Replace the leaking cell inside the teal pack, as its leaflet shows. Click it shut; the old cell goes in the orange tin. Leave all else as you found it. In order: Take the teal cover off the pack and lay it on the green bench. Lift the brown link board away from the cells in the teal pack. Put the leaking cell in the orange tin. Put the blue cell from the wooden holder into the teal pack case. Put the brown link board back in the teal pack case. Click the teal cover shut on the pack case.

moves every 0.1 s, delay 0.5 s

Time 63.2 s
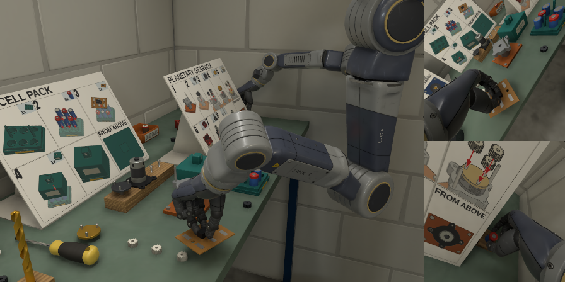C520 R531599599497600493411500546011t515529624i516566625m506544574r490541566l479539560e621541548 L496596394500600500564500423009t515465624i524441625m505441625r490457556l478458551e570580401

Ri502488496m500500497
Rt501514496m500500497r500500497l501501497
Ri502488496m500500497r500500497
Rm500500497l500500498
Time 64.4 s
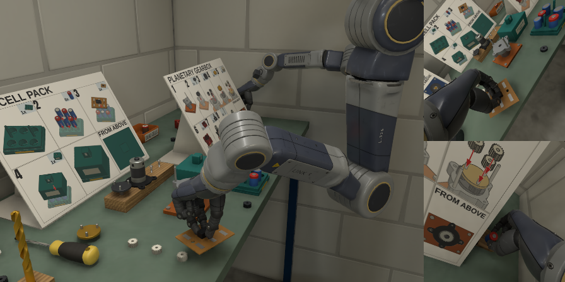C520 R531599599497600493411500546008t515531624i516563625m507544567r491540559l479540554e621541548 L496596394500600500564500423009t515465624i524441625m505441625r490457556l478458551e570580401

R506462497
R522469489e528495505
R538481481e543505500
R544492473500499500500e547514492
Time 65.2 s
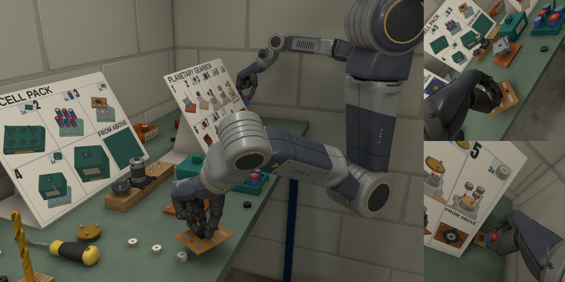C520 R538580596496600494411500547008t515531624i515563625m507545563r490542556l478542551e629537552 L496596394500600500564500423009t515465624i524441625m505441625r490457556l478458551e570580401

R499500445499491499500e507510491
R498500445499491500500e503510492
R498500446499490500500e501509493
R496500446500491500500e497508495
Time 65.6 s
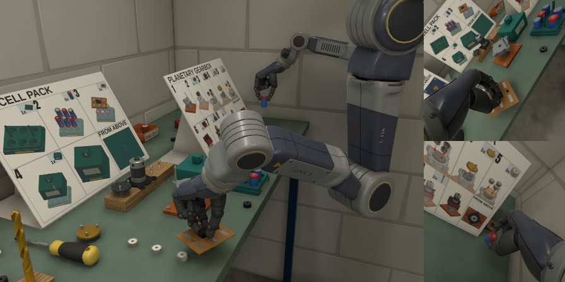C520 R552579580496600494409499542008t515531624i515563625m507545563r490542556l478542551e648543546 L497596394500600500564500423009t515465624i524441625m505441625r490457556l478458551e570580401

R493499446500491500500e492506498
R491500446499491500500e487505499
R490500448499491500500
R489499448500491500500
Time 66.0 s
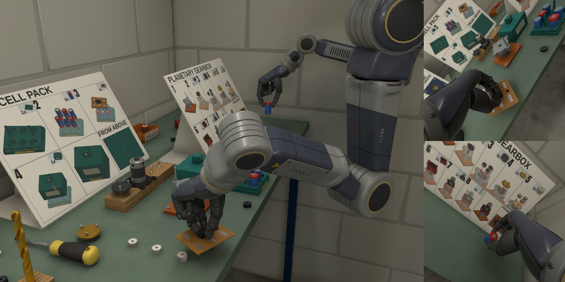C520 R551579556497600493404499529008t515531624i515563625m507545563r490542556l478542551e652548542 L496596394500600500564500423009t515465624i524441625m505441625r490457556l478458551e570580401

R489499448500491500500
R490499448500492500500e473503501
R490499447500492500500e470502501
R489499448500491500500e467502499
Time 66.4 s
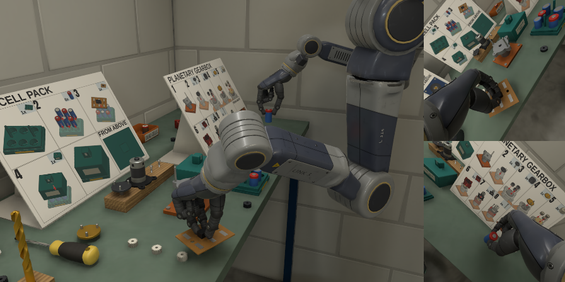C520 R547579533498600493401499515008t515531624i515563625m507545563r490542556l478542551e649551540 L496596394500600500564500423009t515465624i524441625m505441625r490457556l478458551e570580401

R489500448499491500500e465502496
R490500448499492500500e463501494
R490499448500492500500e461501492
R490499450500492501500e461500489
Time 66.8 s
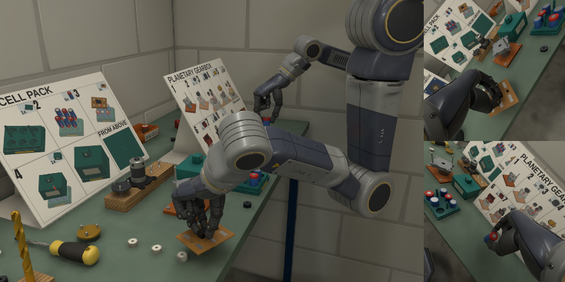C520 R542579510500600493400500502008t515531624i515563625m507545563r490542556l478542551e639554540 L496596394500600500564500423009t515465624i524441625m505441625r490457556l478458551e570580401

R491500454500492501500e465499488
R494506468500495500500e478501489
R497511483499498500500e493504492
R500508494499499501500
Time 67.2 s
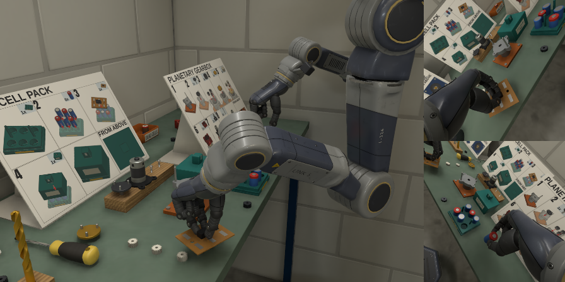C520 R536579484501600492401500487008t515531624i515563625m507545563r490542556l478542551e619554538 L496596394500600500564500423009t515465624i524441625m505441625r490457556l478458551e570580401

R502502499
hold
hold
hold
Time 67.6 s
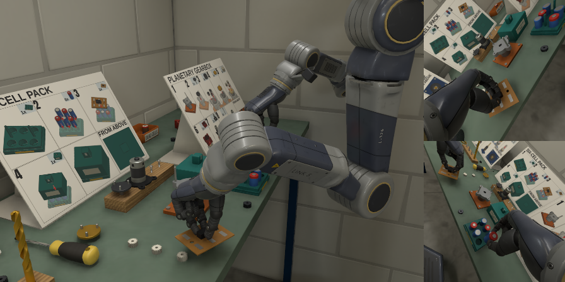C520 R532581470502600493402501480008t515531624i515563625m507545563r490542556l478542551e608554534 L496596393500600500564500423009t515465624i524441625m505441625r490457556l478458551e570580401

Li498508497m500506498
hold
hold
hold
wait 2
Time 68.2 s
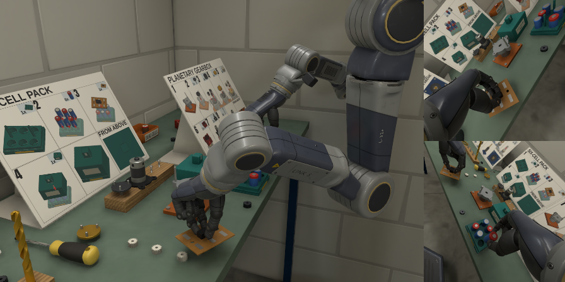C520 R532583469501600492402500479008t515531624i515563625m507545563r490542556l478542551e609555533 L496596394500600500564500423009t515465624i524441625m505441625r490457556l478458551e570580401

hold
R502510501
R502519501
R501521501
R501520500
R501517500
R501512500
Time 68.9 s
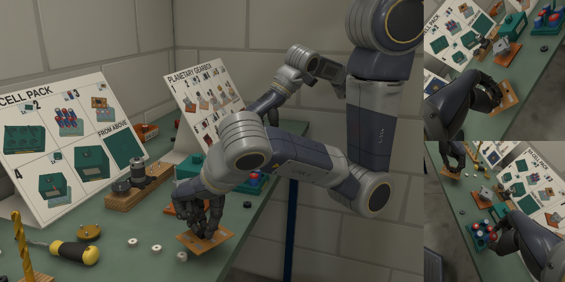C520 R532583469501600492402500479008t515531624i515563625m507545563r490542556l478542551e609555533 L496596394500600500564500423009t514465624i524441625m506441625r490457556l478458551e570580401

R502506500
R501501500
hold
hold
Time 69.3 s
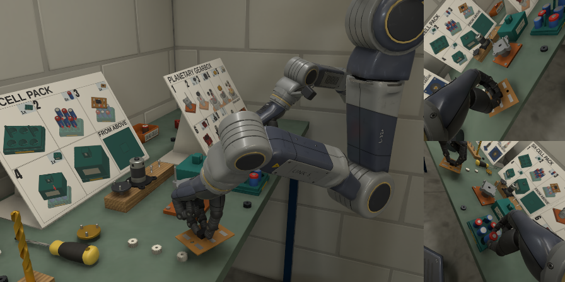C520 R533592469501600492402500479008t515531624i515563625m507545563r490542556l478542551e613559531 L496596394500600500564500423009t514465624i524441625m506441625r490457556l478458551e570580401

hold
R501501500
R501503500
R501504500
R502505500e500499502
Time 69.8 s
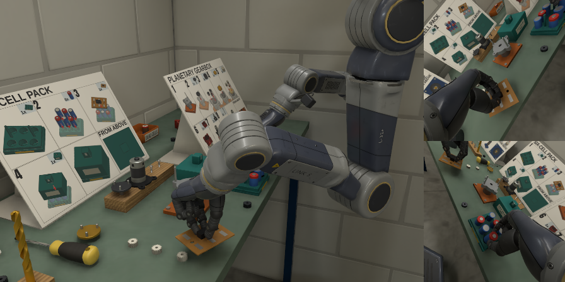C520 R533595469501600492402500479008t515531624i515563625m507545563r490542556l478542551e615560531 L496596394500600500564500423009t514465624i524441625m506441625r490457556l478458551e570580401

R502505500
R501504500
R501504500
R501504500
hold
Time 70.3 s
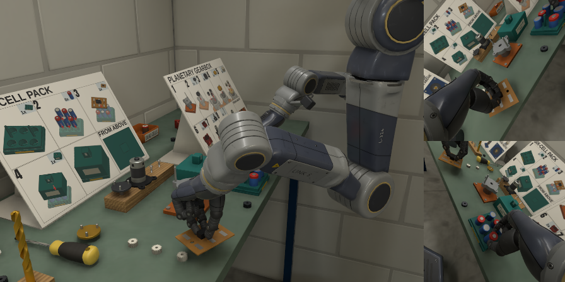C520 R532596469501600492402500479008t515531624i515563625m507545563r490542556l478542551e615561530 L496596394500600500564500423009t514465624i524441625m506441625r490457556l478458551e570580401

hold
hold
Rt500507498i501494498
Rt500501500i500499500
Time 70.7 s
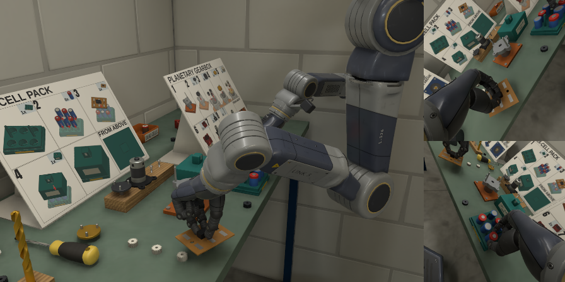C520 R533599469501600492402500479008t515531624i515563625m507545563r490542556l478542551e616561531 L496596394500600500564500423009t514465624i524441625m506441625r490457556l478458551e570580401

Rt500498500i500501500
Rt500497500i500502500
R501500500t500496500i500503500
Rt500494500i500506500m500499503r500499502l500499501
Rt500494500m500499507r500497503l501497503
Ri500504500m500498507r500499506l500499504
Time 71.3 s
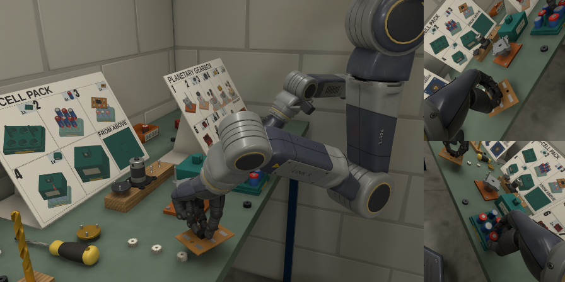C520 R533599469501600492402500479009t515530624i515565625m507545563r490542556l478542551e616561530 L496596394500600500564500423009t514465624i524441625m506441625r490457556l478458551e570580401

Rm500500506r500500504l500499503
Rm500500505r500500503l501499505
R501493500r500500502l501499504
R501481500r500500502l501500504
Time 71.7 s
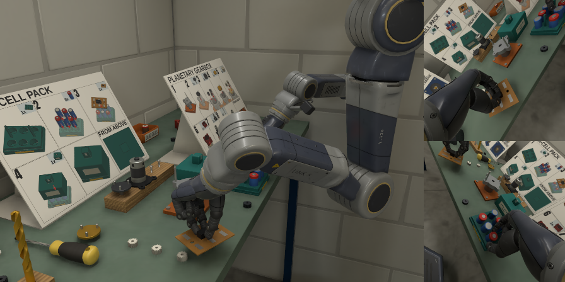C520 R532599469501600492402500479017t515525624i515569625m507544564r490541557l478541551e616561530 L496596394500600500564500423009t514465624i524441625m506441625r490457556l478458551e570580401

R503471503500501500500r500500502l500500502
R506464509499503500500r500500502
R511467519498507500500r500500502 L502493500t503484495i498509497m500507497
R517477532496512500500e527498510 L502482500500500501500
